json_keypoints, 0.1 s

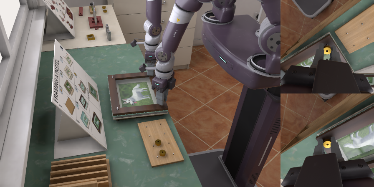R 332 -232 72, 1 0 -100, 37 93 0, 21. L 344 0 83, 0 0 -100, 72 70 0, 21. Base. Camera 620 822 792, -17 -77 -62, -98 21 1
{"right": {"points": [331.6, -231.6, 192.2, 324.7, -250.9, 72.2, 340.1, -212.4, 72.2]}, "left": {"points": [343.8, -0.4, 203.4, 358.6, 13.8, 83.5, 329.6, -14.5, 83.4]}, "base": [0.0, 0.0, 0.000]}

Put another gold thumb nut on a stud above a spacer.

{"right": {"points": [332.4, -232.0, 190.4, 329.4, -241.6, 70.4, 337.0, -222.8, 70.4]}, "left": {"points": [344.4, 0.1, 197.2, 352.0, 7.0, 77.3, 337.7, -7.0, 77.2]}}
